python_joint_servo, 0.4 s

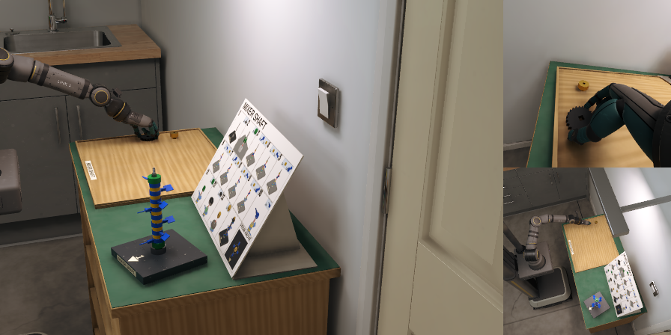R joints -76 70 -61 87 61 18 50, 579 294 21, 29 41 -87, 82 -58 0, 32, tips 13 7 105, 13 65 106, 6 36 62. Torso joints 506. Base. Camera 216 -1771 760, 30 87 -38, 95 -33 0
arm.servo_j([-1.335, 1.219, -1.064, 1.520, 1.065, 0.315, 0.870])
arm.gripper.move(0.032)
arm.move_thumb(0.013, 0.007, 0.105)
arm.move_index(0.013, 0.065, 0.106)
arm.move_middle(0.006, 0.036, 0.062)
torso.move(0.506)
base.move(0.000, 0.000, 0.000)

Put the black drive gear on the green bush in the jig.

arm.servo_j([-1.353, 1.196, -1.101, 1.533, 1.045, 0.349, 0.883])
arm.gripper.move(0.017)
arm.move_thumb(0.013, 0.013, 0.105)
arm.move_index(0.013, 0.059, 0.105)
arm.move_middle(0.006, 0.037, 0.057)
